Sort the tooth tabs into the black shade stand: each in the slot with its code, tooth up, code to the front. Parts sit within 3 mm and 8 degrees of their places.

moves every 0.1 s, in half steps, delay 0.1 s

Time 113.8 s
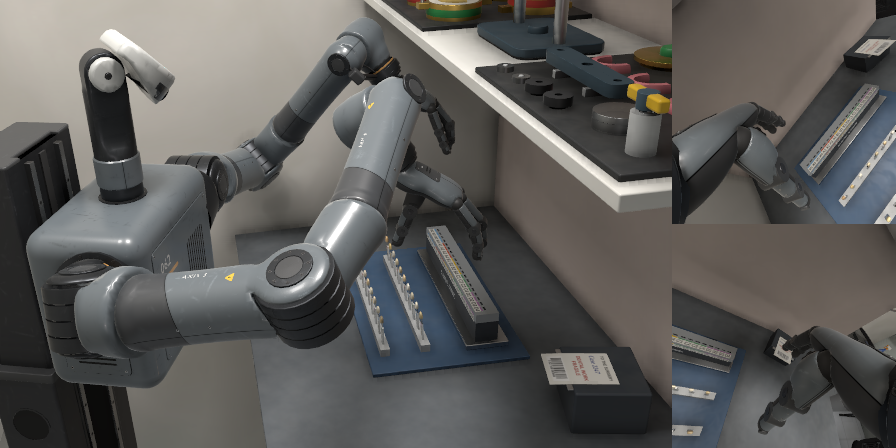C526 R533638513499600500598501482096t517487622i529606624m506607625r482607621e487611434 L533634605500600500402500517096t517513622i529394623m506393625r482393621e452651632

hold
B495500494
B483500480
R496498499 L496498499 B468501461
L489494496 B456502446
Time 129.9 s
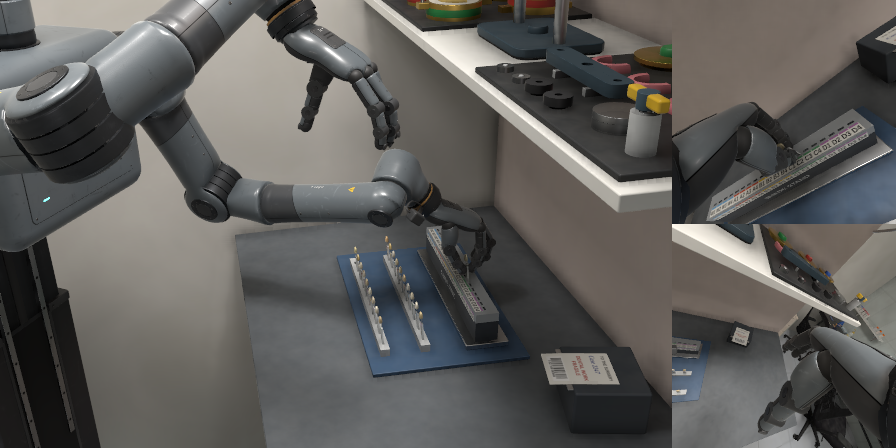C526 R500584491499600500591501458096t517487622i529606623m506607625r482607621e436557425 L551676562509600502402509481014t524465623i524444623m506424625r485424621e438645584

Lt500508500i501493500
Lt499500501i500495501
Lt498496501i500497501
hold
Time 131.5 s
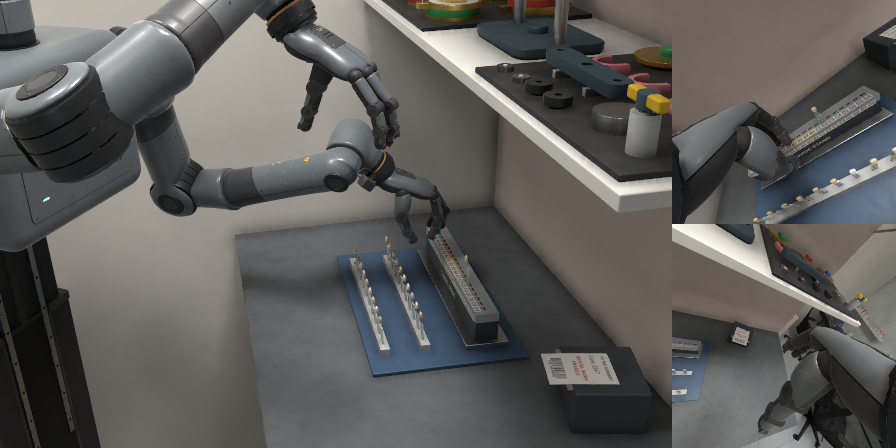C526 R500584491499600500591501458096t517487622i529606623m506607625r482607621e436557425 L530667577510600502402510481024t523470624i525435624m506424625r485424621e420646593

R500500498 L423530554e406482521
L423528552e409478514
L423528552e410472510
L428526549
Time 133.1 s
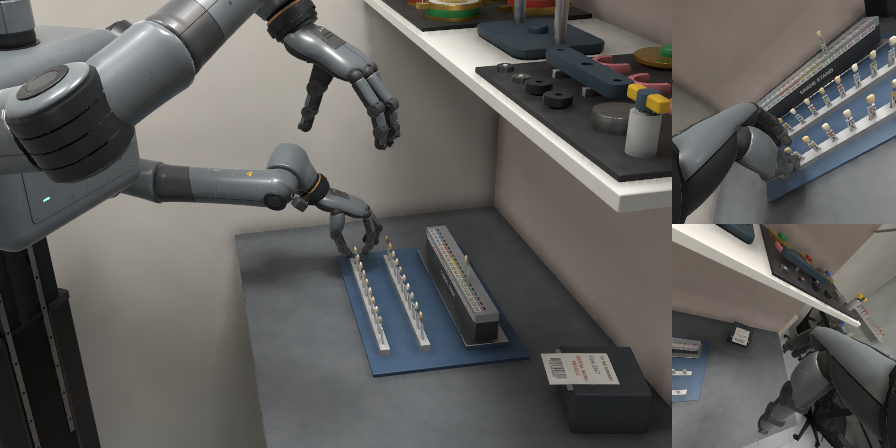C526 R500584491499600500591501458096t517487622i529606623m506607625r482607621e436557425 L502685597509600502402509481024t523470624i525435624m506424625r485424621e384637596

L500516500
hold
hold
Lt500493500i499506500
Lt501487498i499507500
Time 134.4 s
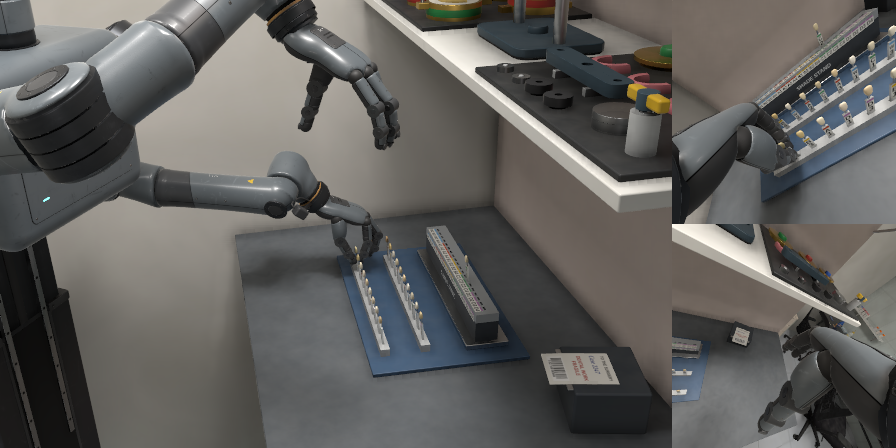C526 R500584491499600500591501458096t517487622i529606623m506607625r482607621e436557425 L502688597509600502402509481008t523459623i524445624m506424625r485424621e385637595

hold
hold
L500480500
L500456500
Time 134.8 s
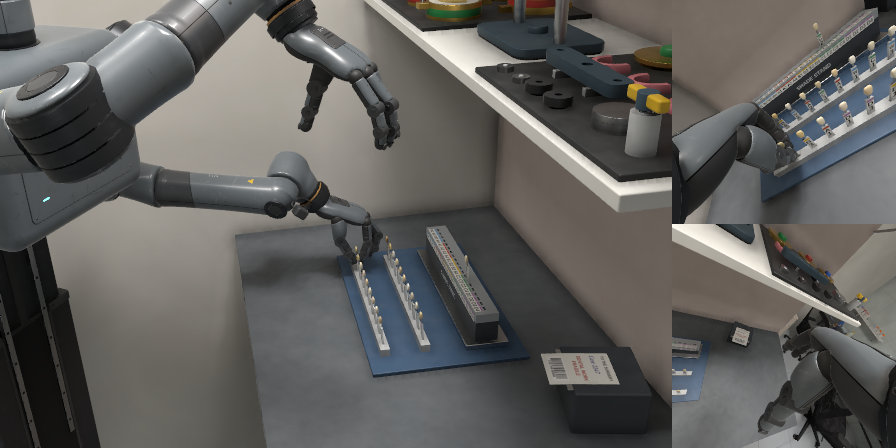C526 R500584491499600500591501458096t517487622i529606623m506607625r482607621e436557425 L502688597509600502402509481008t523459623i524445624m506424625r485424621e385637595

L500428500
L504410497
L524410485
L549426470
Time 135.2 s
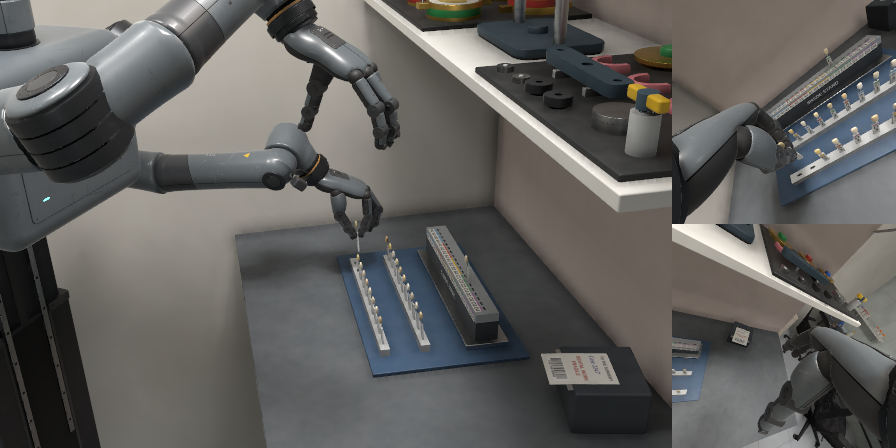C526 R500584491499600500591501458096t517487622i529606623m506607625r482607621e436557425 L503671597510600502402510481008t523459623i524445624m506424625r485424621e385636599

R502500498 L573458457e595524514
L587484448
L593498445
L593500445
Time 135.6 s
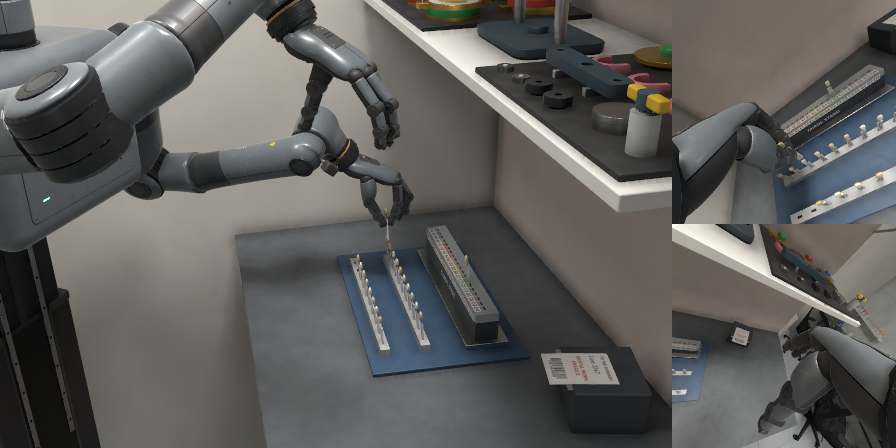C526 R500584491499600500591501458096t517487622i529606623m506607625r482607621e436557425 L516664588509600502402509481008t523459623i524445624m506424625r485424621e403640601

R498500500 L593498453
L590498462500500500500
L579500478
L566504495
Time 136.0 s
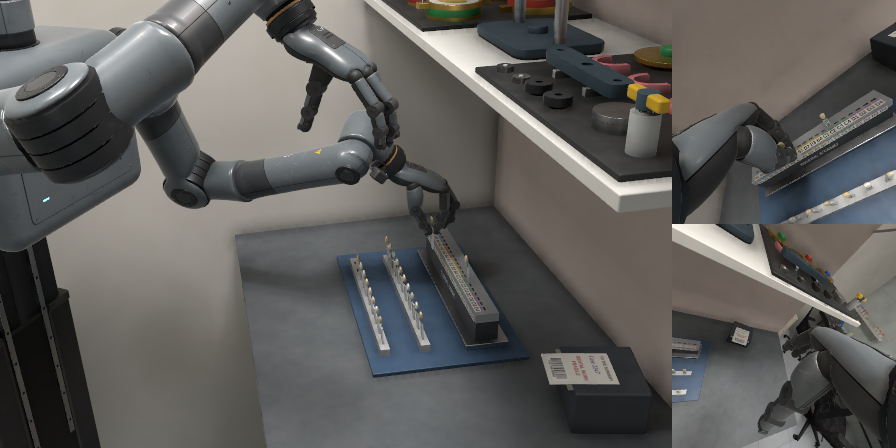C526 R500584491499600500591501458096t517487622i529606623m506607625r482607621e436557425 L539664577508600502402508481008t523459623i524445624m506424625r485424621e426643596

L550514504
L534524505
L515524505
L504520501
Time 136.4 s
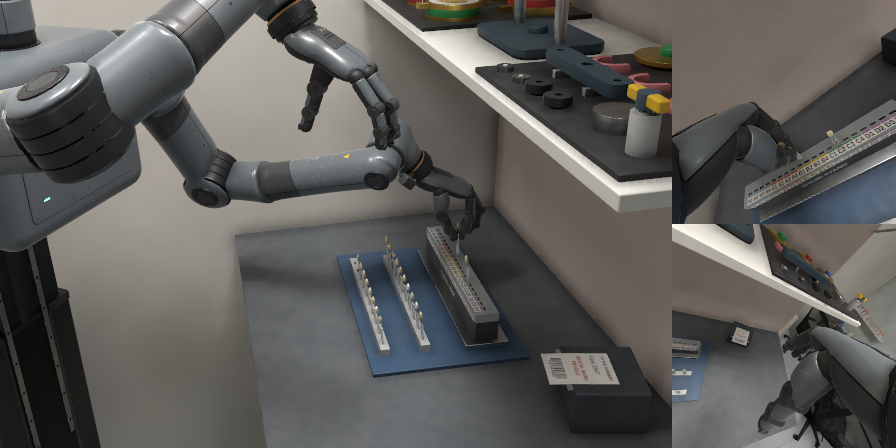C526 R500585491499600500591501458096t517487622i529606623m506607625r482607621e436557425 L549668578508600502402508481008t523459623i524445624m506424625r485424621e436642593

hold
hold
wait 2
L500500498
hold
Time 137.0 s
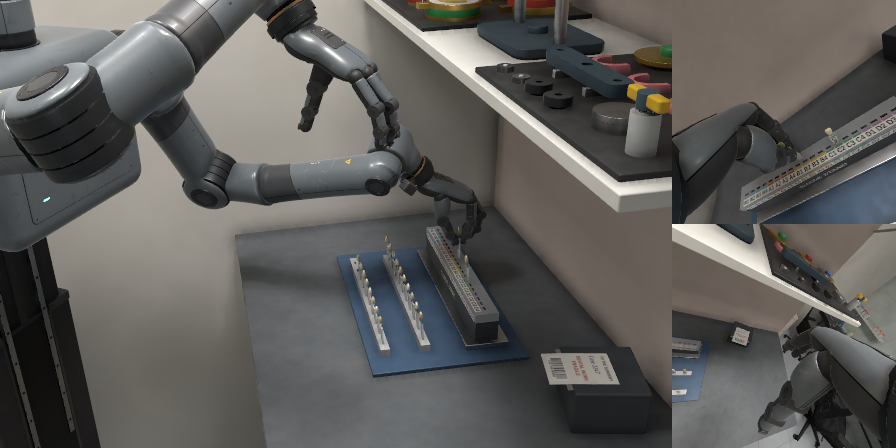C526 R500585491499600500591501458096t517487622i529606623m506607625r482607621e436557425 L549670578509600502402509481008t523459623i524445624m506424625r485424621e436642593

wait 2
L498502500
L498508500
L496510501
L498512500
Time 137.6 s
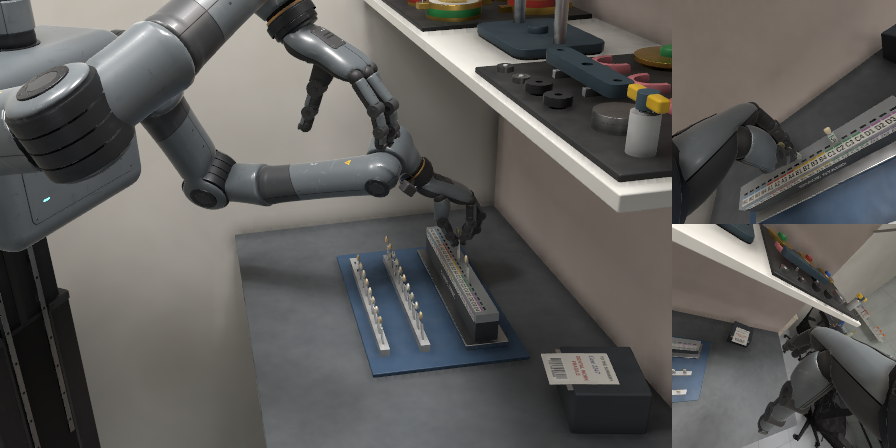C526 R500584491499600500591501458096t517487622i529606623m506607625r482607621e436557425 L549670578509600502402509481008t523459623i524445624m506424625r485424621e435643593

L500512500
L500510500
L500510500
L500510500
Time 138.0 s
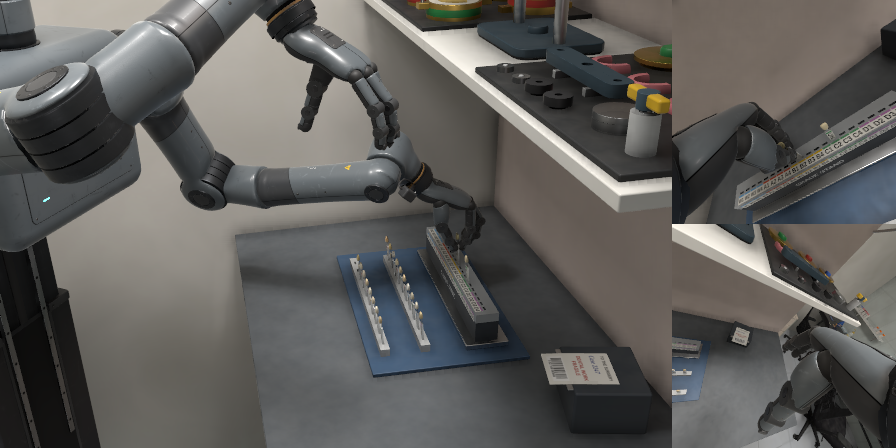C526 R500584491499600500591501458096t517487622i529606623m506607625r482607621e436557425 L549673578509600502402509481008t523459623i524445624m506424625r485424621e435643592

L498510500
L498512500
L500512500
L500506500
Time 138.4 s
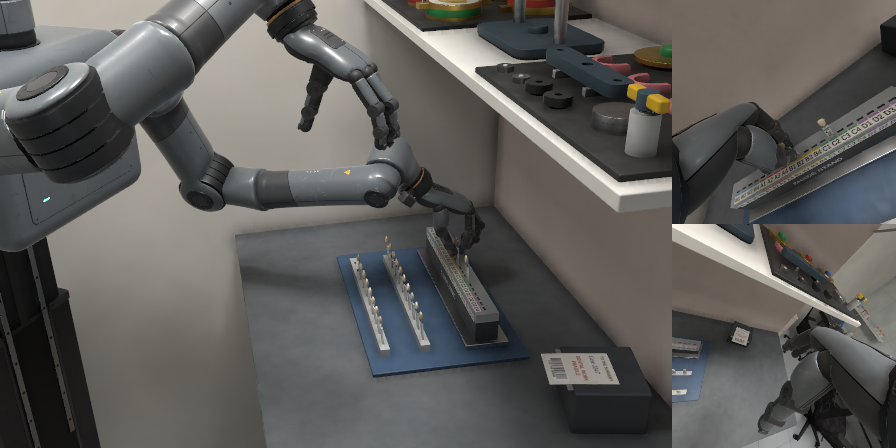C526 R500584491499600500591501458096t517487622i529606623m506607625r482607621e436557425 L549675578509600502402509481008t523459623i524445624m506424625r485424621e434643592

hold
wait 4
L500502500
hold
hold
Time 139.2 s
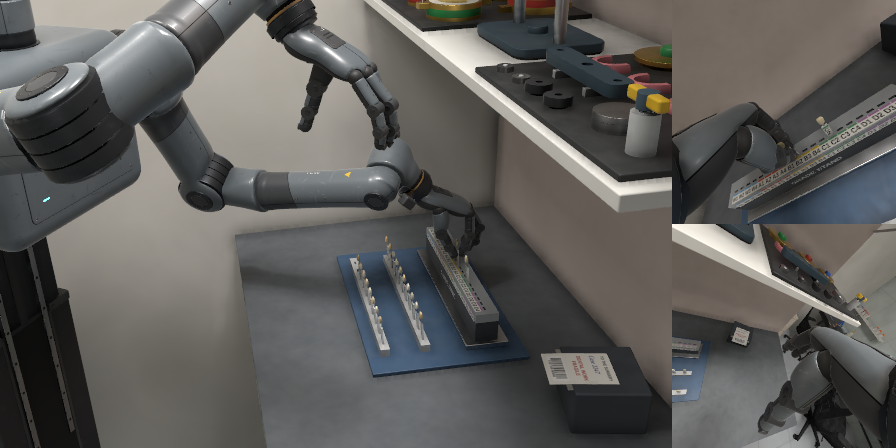C526 R500584491499600500591501458096t517487622i529606623m506607625r482607621e436557425 L549676578509600502402509481007t523459623i524445624m506424625r485424621e434643592

Lt500517502i501494500
Lt501520502
Lt503520502i501494500
Lt500510500i501493500
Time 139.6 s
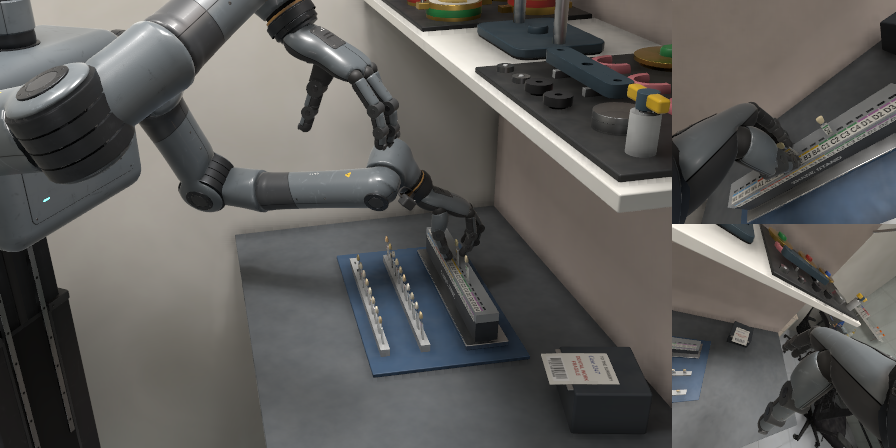C526 R500585491499600500591501458096t517487622i529606623m506607625r482607621e436557425 L549676578509600502402509481025t524473625i525441624m506424625r485424621e434643592

L500498498t499498499
Lt498493499i500497501
Lt499493499i500500501
hold
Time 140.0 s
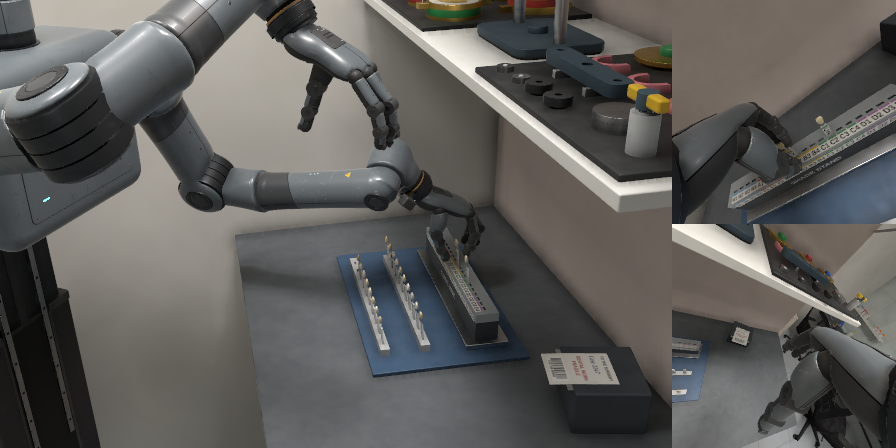C526 R500584491499600500591501458096t517487622i529606623m506607625r482607621e436557425 L549676577509600502402509481028t523474624i525435624m506424625r485424621e434643592

hold
L500484500t500499500e504494509
L498464500t500499500
L489444504
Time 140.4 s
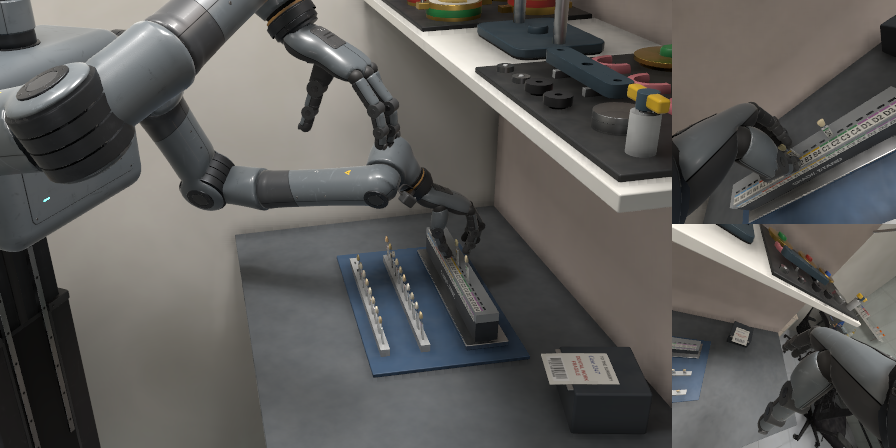C526 R500584491499600500591501458096t517487622i529606623m506607625r482607621e436557425 L549674577509600502402509481025t523471624i525436624m506424625r485424621e434643593

L471436508
L444460513
L420496520
L409520524
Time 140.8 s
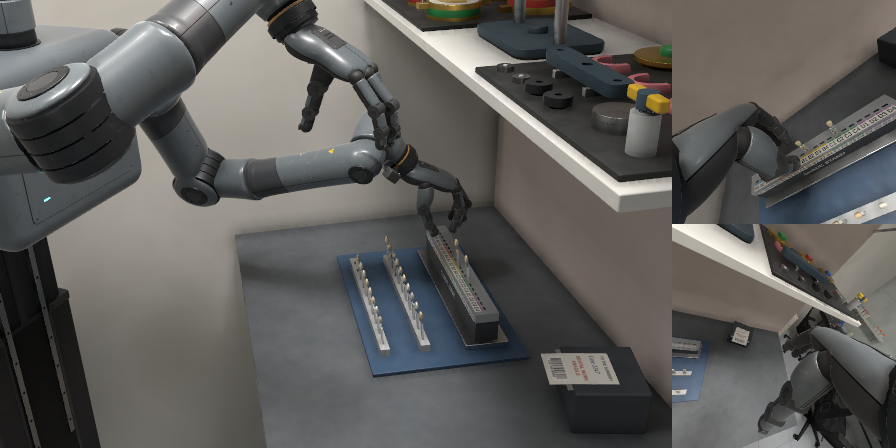C526 R500585491499600500591501458096t517487622i529606623m506607625r482607621e436557425 L542664579509600502402509481024t523471624i525436624m506424625r485424621e430642596

L409530522
L411534522
L413534522
L412534520
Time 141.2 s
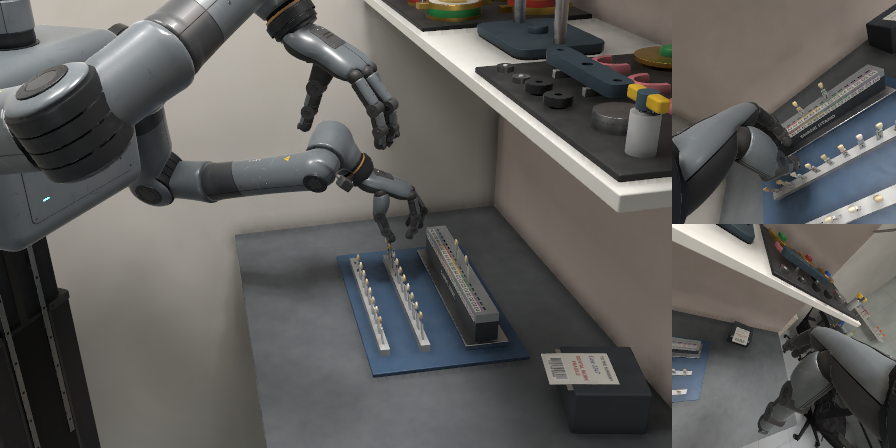C526 R500584491499600500591501458096t517487622i529606623m506607625r482607621e436557425 L520670585509600502402509481024t523471624i525436624m506424625r485424621e409643598

L420532518e413476501
L438526515
L457518511
L480508504500500502500
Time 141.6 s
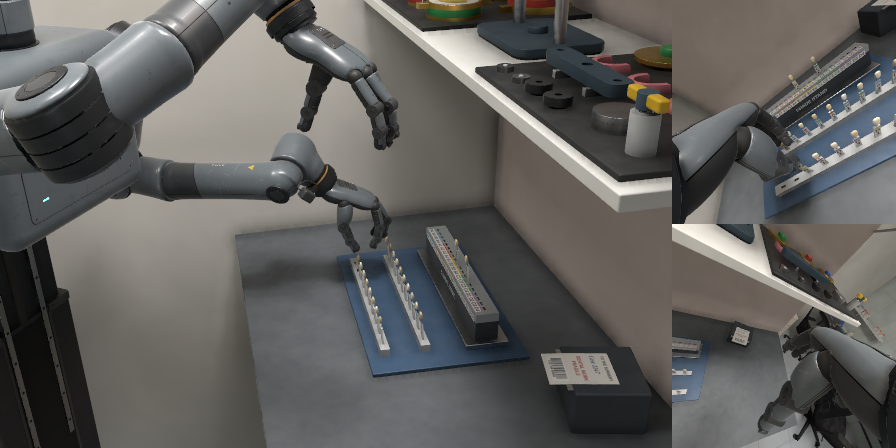C526 R500584491499600500591501458096t517487622i529606623m506607625r482607621e436557425 L505676589509600502402509481024t523471624i525436624m506424625r485424621e390638599

L494504501
hold
hold
L500512500
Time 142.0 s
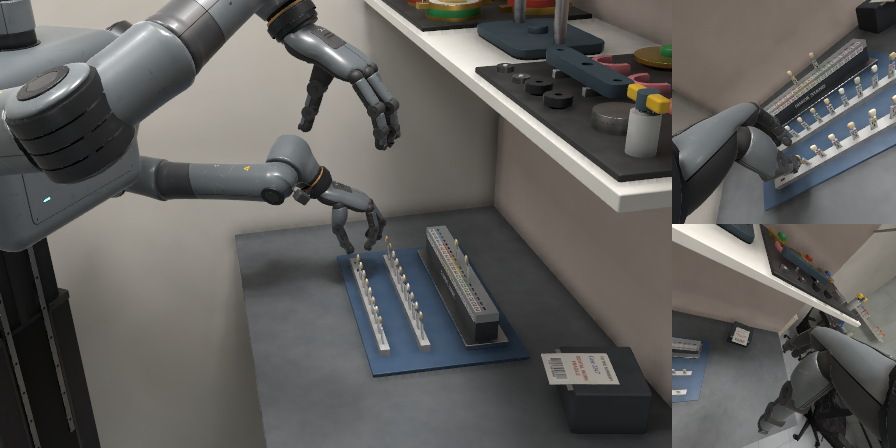C526 R500585491499600500591501458096t517487622i529606623m506607625r482607621e436557425 L503677589508600502402509481024t523471624i525436624m506424625r485424621e387637598

L500524500
L500536500
L500542500
L500538500
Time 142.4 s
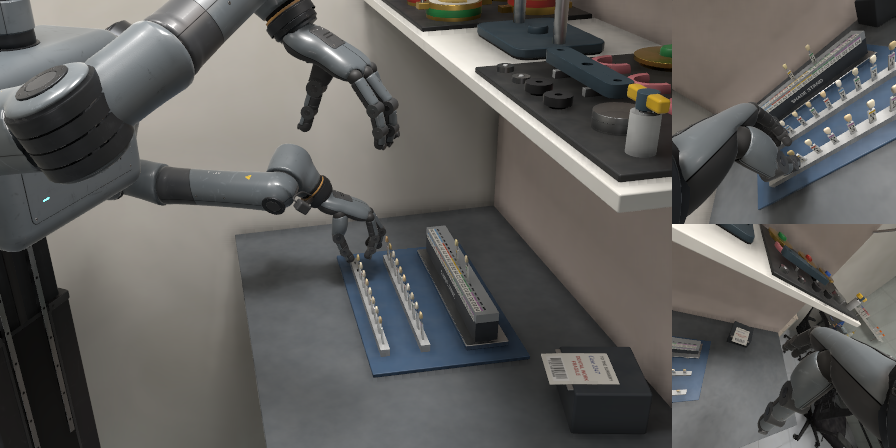C526 R500584491499600500591501458096t517487622i529606623m506607625r482607621e436557425 L503683589508600502402508481024t523471624i525436624m506424625r485424621e387638597

L500528500
L500516500
hold
hold
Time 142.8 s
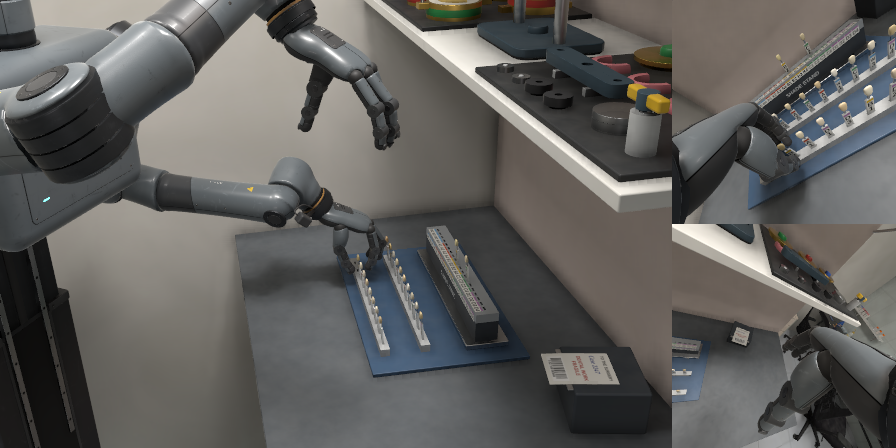C526 R500584491499600500591501458096t517487622i529606623m506607625r482607621e436557425 L503688589508600502402509481024t523471624i525436624m506424625r485424621e387639595

hold
Lt501486498i499508499
hold
Li499508499
Li499508498
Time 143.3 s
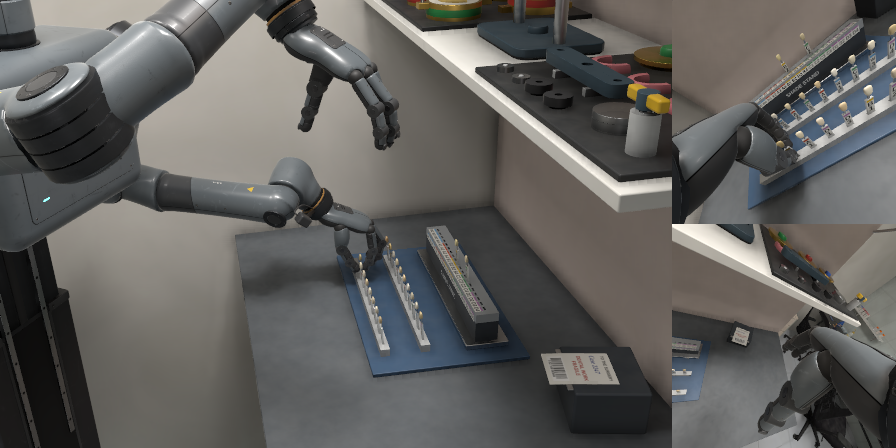C526 R500584491499600500591501458096t517487622i529606623m506607625r482607621e436557425 L503688589508600502402509481010t524459622i524442624m506424625r485424621e387639595

Lt500495499i499509497
Lt500492498i499510496
Lt500489497i499511496
Lt500486495
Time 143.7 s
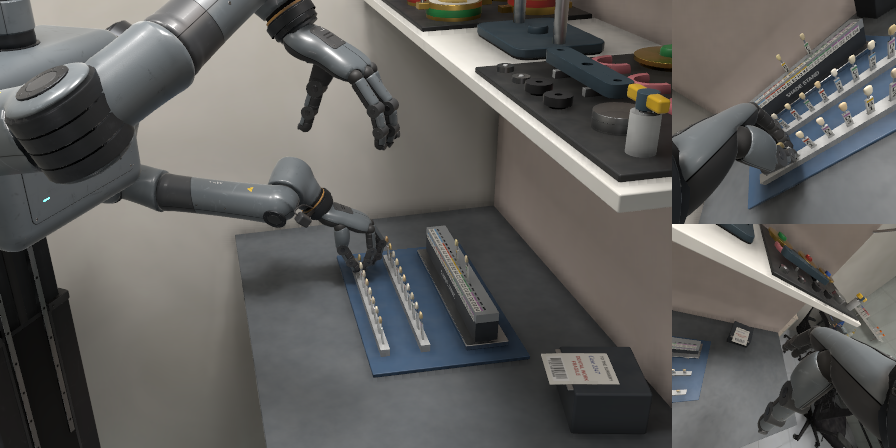C526 R500584491499600500591501458096t517487622i529606623m506607625r482607621e436557425 L503688589508600502402509481008t524459623i524445624m506424625r485424621e387639595

Lt501485494i499512495
Lt501486494i499513494
hold
hold
L500482500
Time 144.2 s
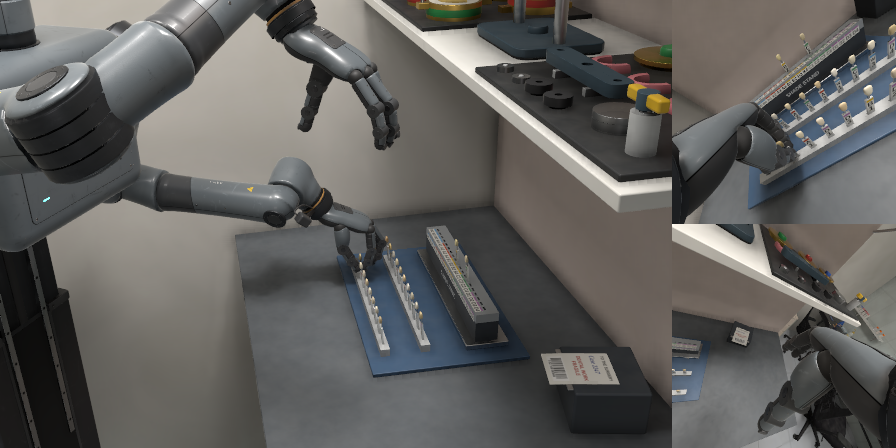C526 R500584491499600500591501458096t517487622i529606623m506607625r482607621e436557425 L503688589508600502402509481007t523458623i524444624m506424625r485424621e387639595

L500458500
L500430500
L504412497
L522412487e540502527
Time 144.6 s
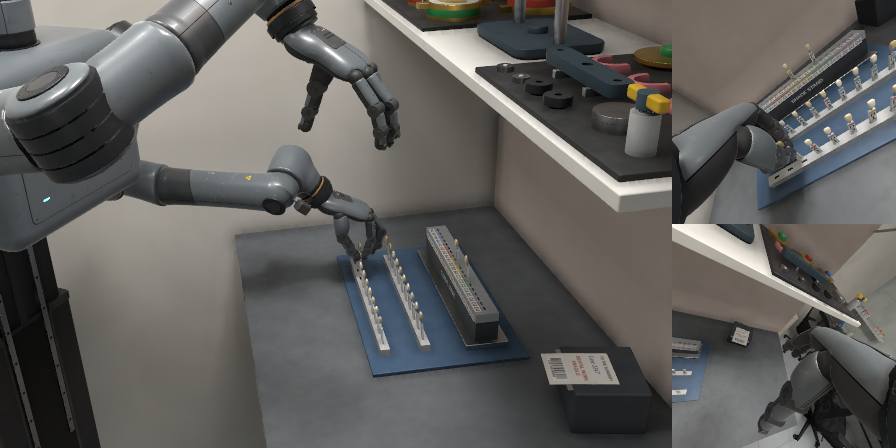C526 R500585491499600500591501458096t517487622i529606623m506607625r482607621e436557425 L503680589508600502402509481007t523458623i524444624m506424625r485424621e387638597

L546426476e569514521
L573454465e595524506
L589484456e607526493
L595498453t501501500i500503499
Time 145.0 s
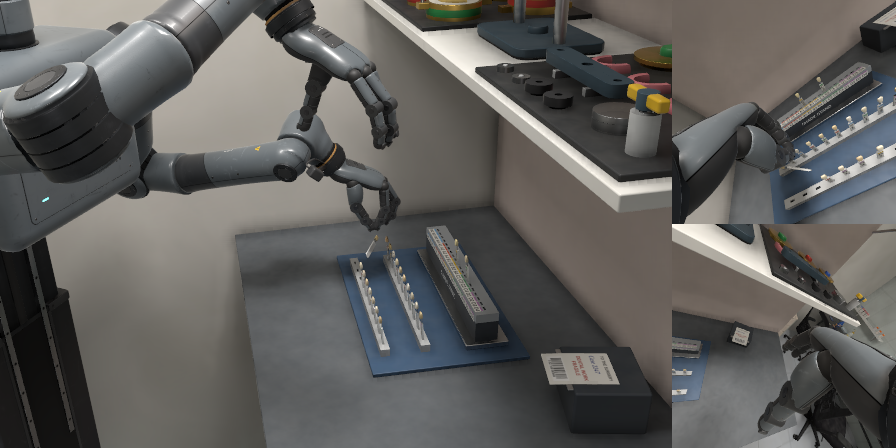C526 R499584491499600500591501458096t517487622i529606623m506607625r482607621e436557425 L512664585508600502402509481004t522456622i524446623m506424625r485424621e400640601

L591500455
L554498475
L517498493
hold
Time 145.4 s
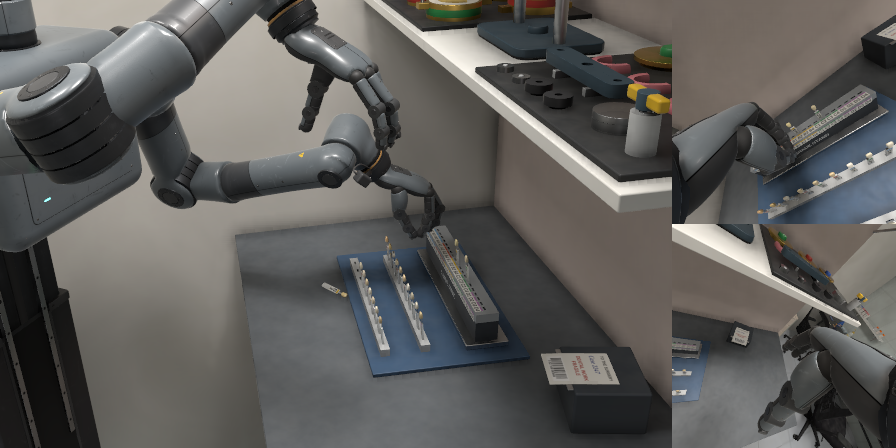C526 R500585491499600500591501458096t517487622i529606623m506607625r482607621e436557425 L530664576508600502402508481007t523459623i524446623m506424625r485424621e420644597

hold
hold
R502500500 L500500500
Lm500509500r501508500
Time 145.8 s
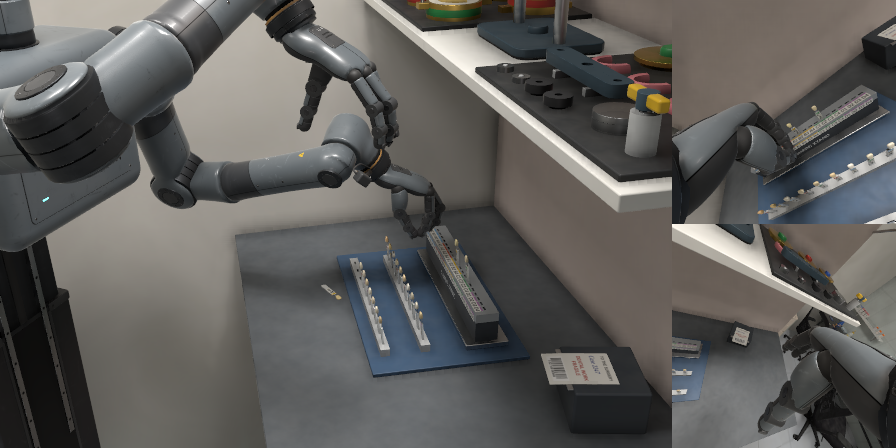C526 R500584491499600500591501458096t517487622i529606623m506607625r482607621e436557425 L530664576508600502402508481007t523459623i524446623m506424625r485424621e420644597

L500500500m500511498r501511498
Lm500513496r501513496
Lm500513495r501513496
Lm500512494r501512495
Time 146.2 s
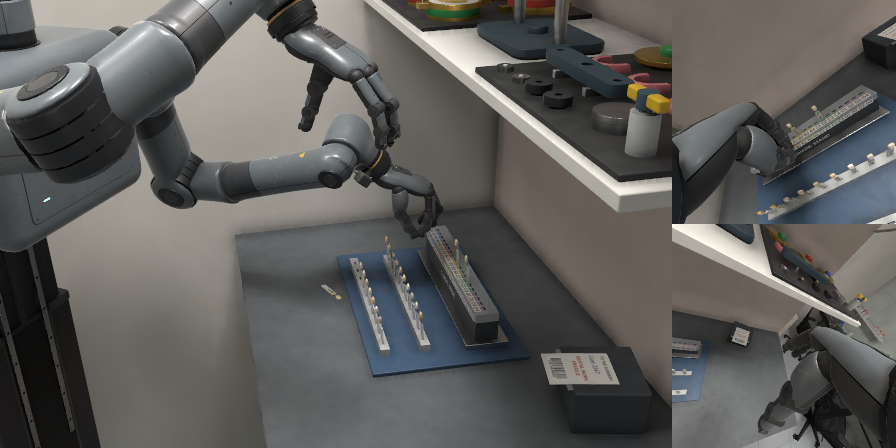C526 R500584491499600500591501458096t517487622i529606623m506607625r482607621e436557425 L530664576508600502402508481002t523459623i524446623m506435623r486435619e420644597

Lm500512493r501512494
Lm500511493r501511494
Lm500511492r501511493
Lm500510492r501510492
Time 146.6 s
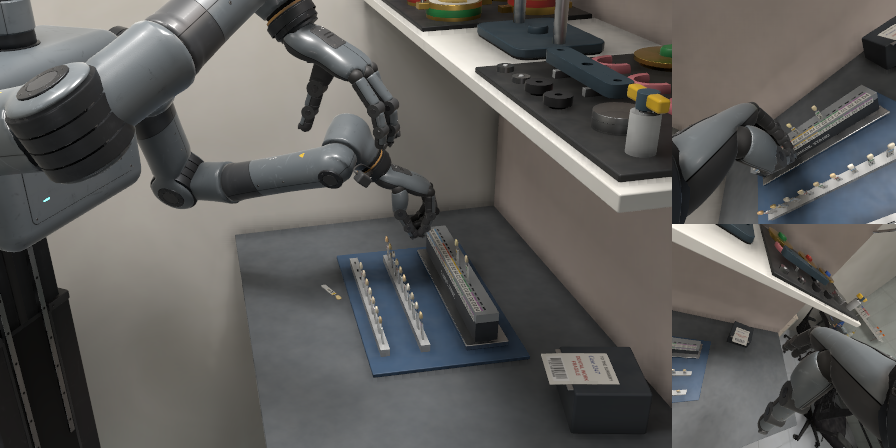C526 R500584491499600500591501458096t517487622i529606623m506607625r482607621e436557425 L530664576508600502402508481000t523459623i524446623m506451614r487451612e420644597

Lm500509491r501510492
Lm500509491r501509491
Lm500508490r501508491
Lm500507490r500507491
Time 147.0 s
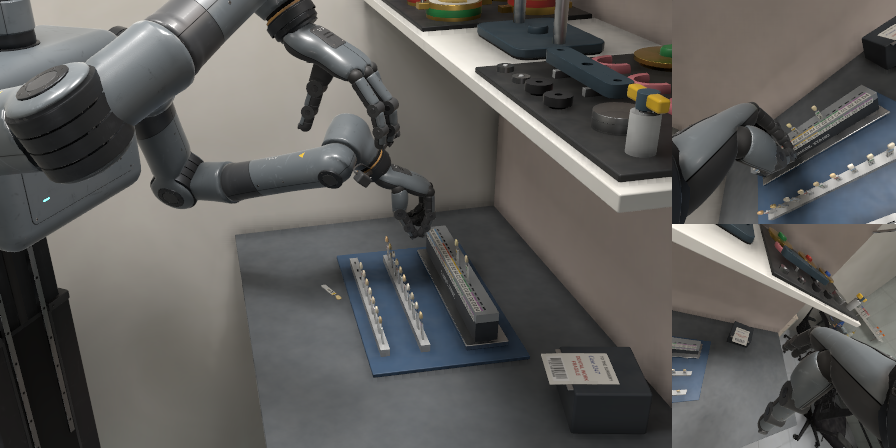C526 R500584491499600500591501458096t517487622i529606623m506607625r482607621e436557425 L530664576508600502402509481000t523459623i524446623m506462604r488462603e420644597

Lm500506490r500507490
L496504503500502502500m500505491r500506490
L489510508502508508500m500503493r500505490e494500501
L480518514500514512500m500501494r500503492e489502498
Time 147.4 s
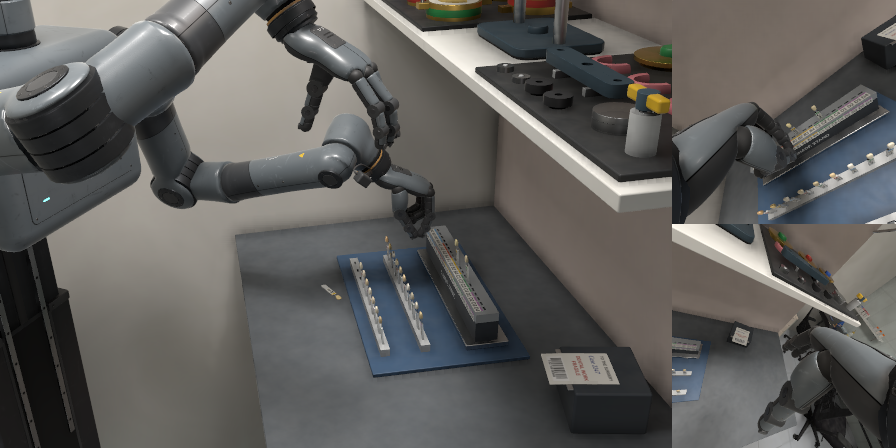C526 R500584491499600500591501458096t517487622i529606623m506607625r482607621e436557425 L530665576508600502402508481000t523459623i524446623m506472591r489473588e420643597

L471526518501522516500m500500495r500501494e482502500
L462532524502530518500m500499496r500500495e476500503
L452536526498536521500m500499496r500499496e472498502
L446532525496542519500m500499496r500499496e469498500
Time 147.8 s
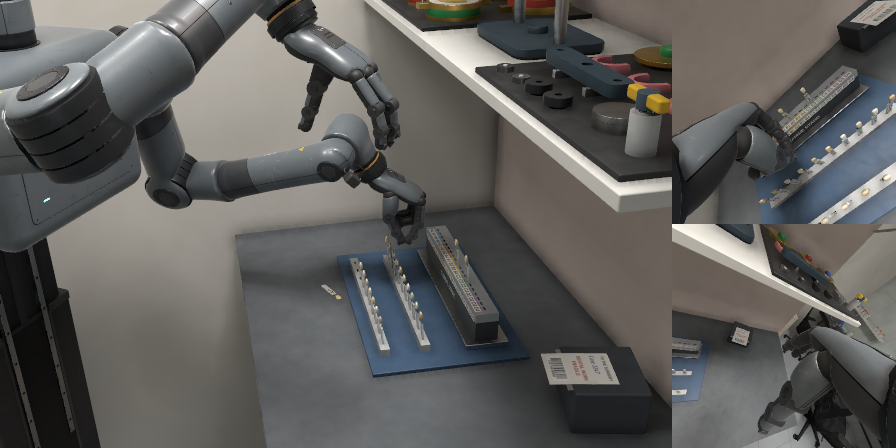C526 R500584491499600500591501458096t517487622i529606623m506607625r482607621e436557425 L523670580497600503400497497000t523459623i524446623m506472584r489476579e416644597

L442528526495548515500m500499496r500499496e465498501
L442524526494552509500m500498496r500499496e465498501
L444518524490554502500m500498497r500498496e464496501
L445512521489552496500m500498497r500498497e464494501
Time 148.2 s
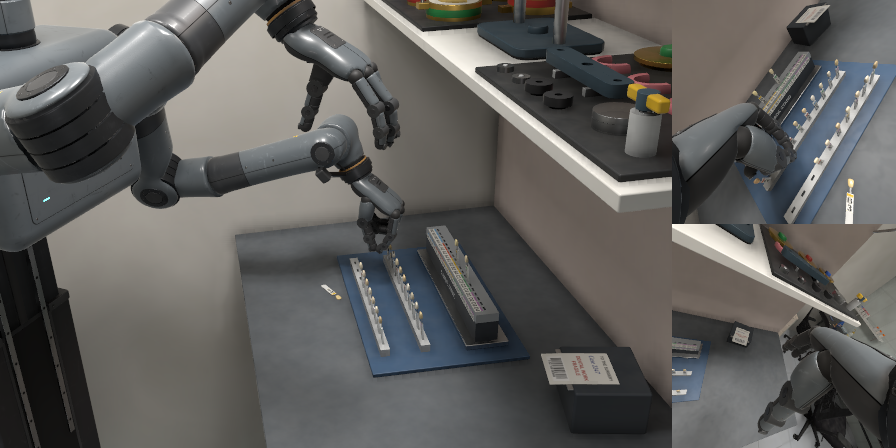C526 R500584491499600500591501458096t517487622i529606623m506607625r482607621e436557425 L511676586486599502406486532000t523459623i524446623m506470579r488474574e409643597

L449506518488550492500m500498496r500498497e465494501
L456498515489546488500m500498496r500498497e469494500
L464494513491542484500m500498497r500498497e473494499
L470492512492534481500m500498497r500498497e476496501
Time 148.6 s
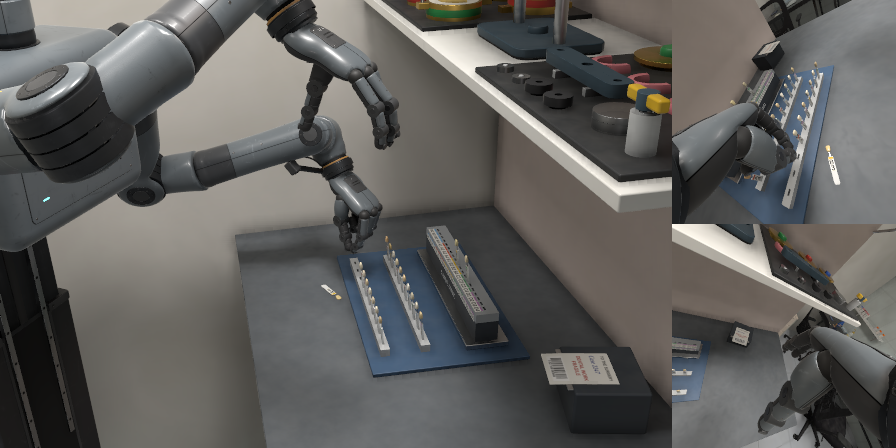C526 R500584491499600500591501458096t517487622i529606623m506607625r482607621e436557425 L500678590492600498424496565000t523459623i524446623m506468574r488472569e401642597

L477492509493526485500m500498497r500498497e480496500
L483494505494520489500m500498497r500498497e488496500
L491496504496512493500m500498497r500498497
Lm500497497r500497497
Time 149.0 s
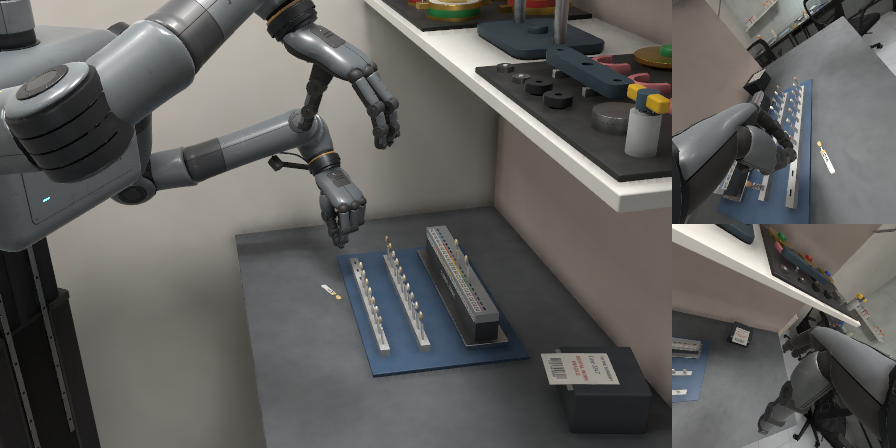C526 R500584491499600500591501458096t517487622i529606623m506607625r482607621e436557425 L495676592504600492440508580000t523459623i524446623m506465570r488469565e396641597

Lm500497497
Lm500497498r500497498
Lm500498498r500497498
L500502498r500497498
L492514491m500499499r500498498
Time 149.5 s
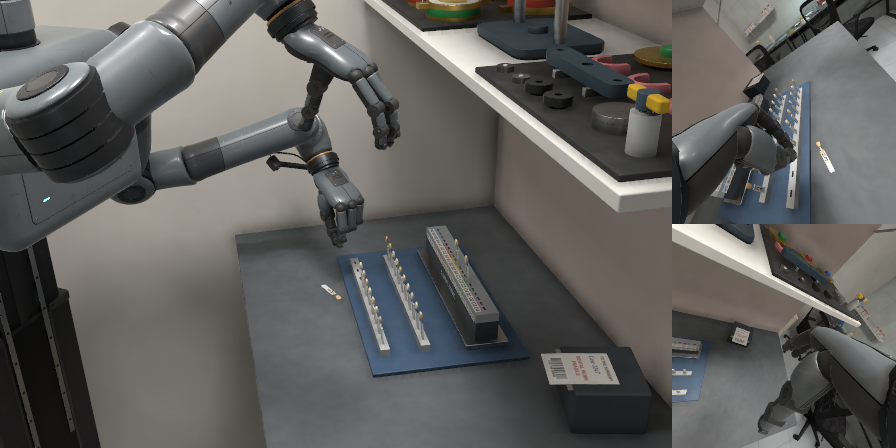C526 R500584491499600500591501458096t517487622i529606623m506607625r482607621e436557425 L495676592505600492442509581000t523459623i524446623m506460565r487464561e396641598

L485532485r500499499
L477560476e471498485
L472582471500498500500e464492493
L480576482e476494495
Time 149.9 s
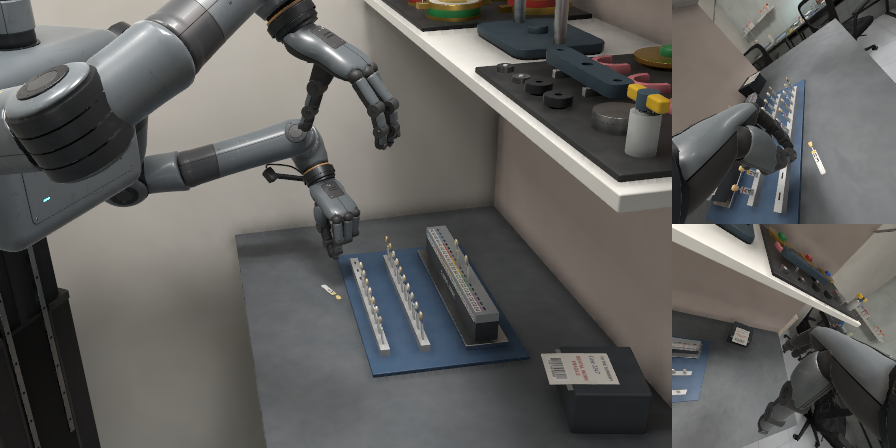C526 R500584491499600500591501458096t517487622i529606623m506607625r482607621e436557425 L492683589505600492442509581000t523459623i524446623m506460564r487462559e392641595

L490556492
L497530496
L500510500
hold
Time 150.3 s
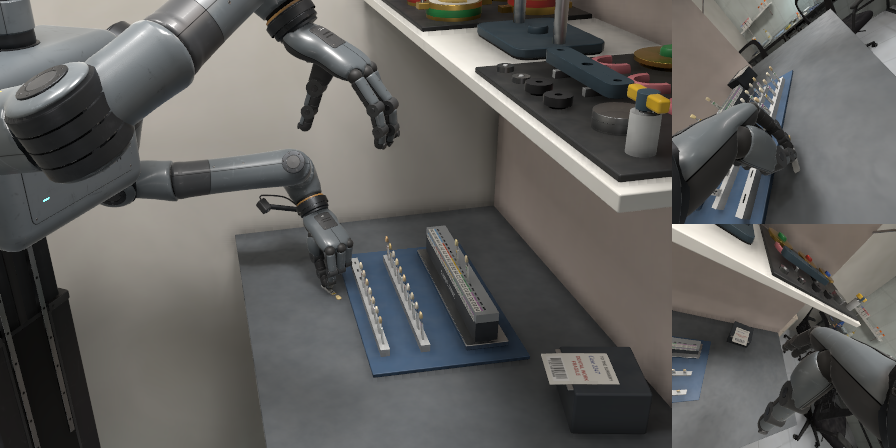C526 R500584491499600500591501458096t517487622i529606623m506607625r482607621e436557425 L489696586505600492441509580000t523459623i524446623m506460564r487462559e389640594

hold
hold
hold
hold
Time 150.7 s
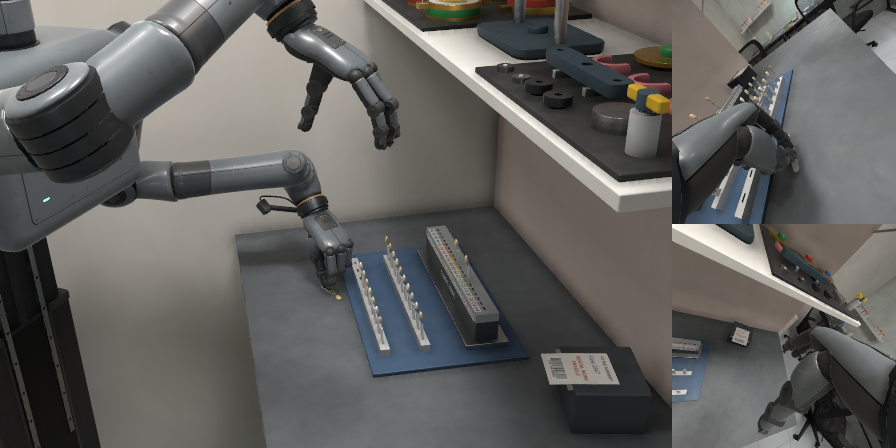C526 R500584491499600500591501458096t517487622i529606623m506607625r482607621e436557425 L489696586505600492441509580000t523459623i524446623m506460564r487462559e389640594

L502502500
L502504500
L500504500
L500504500
L500506500
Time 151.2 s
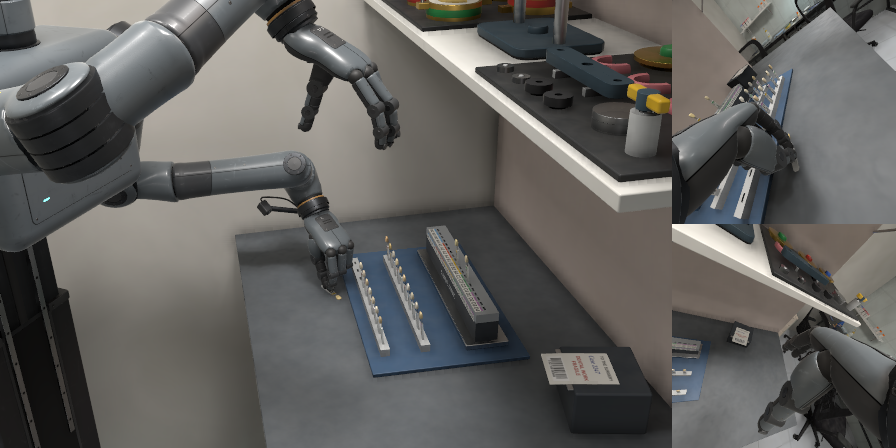C526 R500584491499600500591501458096t517487622i529606623m506607625r482607621e436557425 L489697586505600492441509580000t523459623i524446623m506460564r487462559e390640594

L500500500t501497499
Lt502495499
Lt502496499
Lt501498499
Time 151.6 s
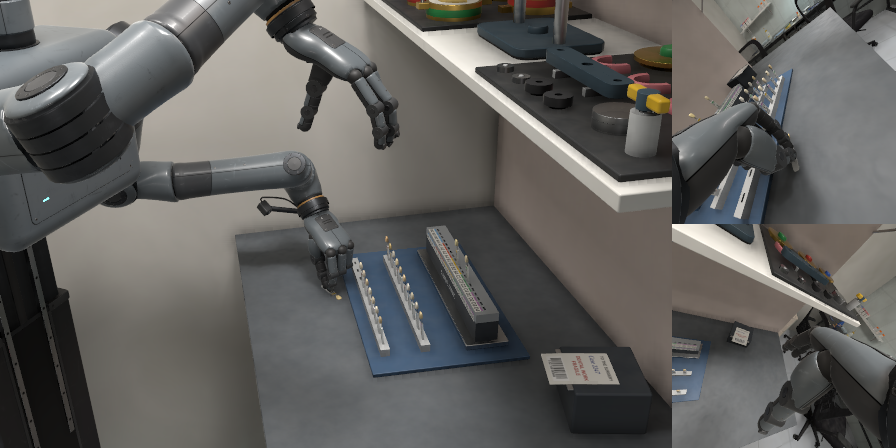C526 R500584491499600500591501458096t517487622i529606623m506607625r482607621e436557425 L489697586505600492441509580000t523459623i524446623m506460564r487462559e390640594

hold
L498500500
hold
hold
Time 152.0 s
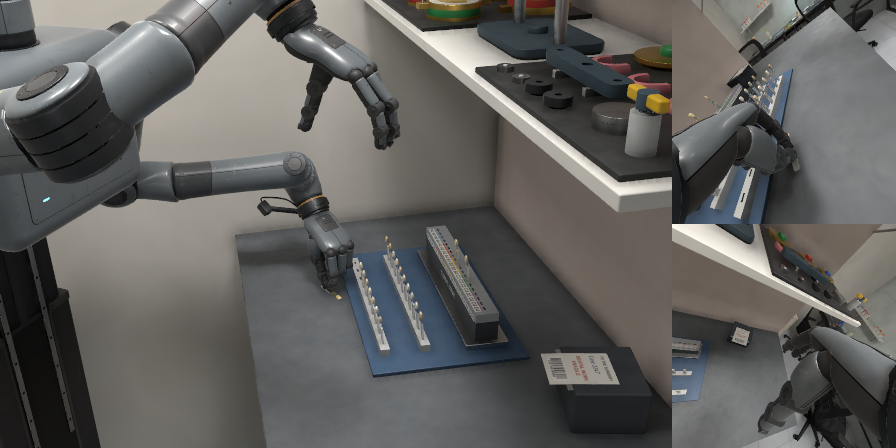C526 R500584491499600500591501458096t517487622i529606623m506607625r482607621e436557425 L489697586505600492441509580000t524459623i524446623m506460564r487462559e390640594

L498500500500498500500
L491500498500492500500
L485502497500484500500
L481502496500478500500
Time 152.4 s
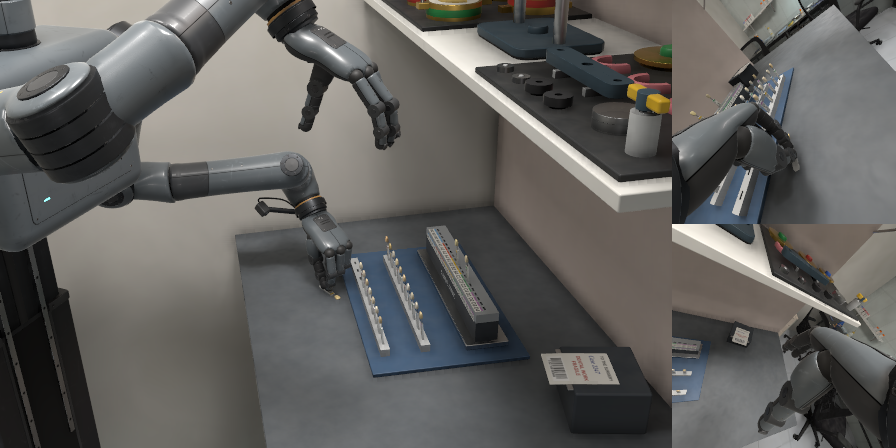C526 R500584491499600500591501458096t517487622i529606623m506607625r482607621e436557425 L488697586505600492439509579000t523459622i524446623m506460564r487462559e388640593

L479504496500474500500
L481504496500470500500
L479504496500468500500t501497500
L479504496502468500500t501496500
